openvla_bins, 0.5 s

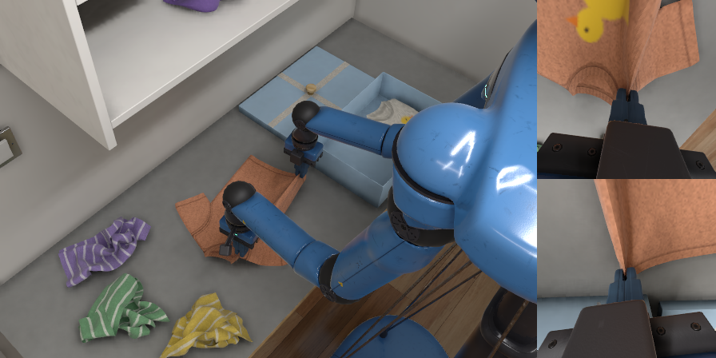R 92 -22 1625, -1 61 79, -85 -43 31, 4. L -68 178 1466, -1 61 79, 85 43 -32, 4. Base. Camera 1333, 1 -61 -79

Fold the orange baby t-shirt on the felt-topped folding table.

128 128 127 128 128 128 2 128 128 128 128 128 128 3 128 128 128
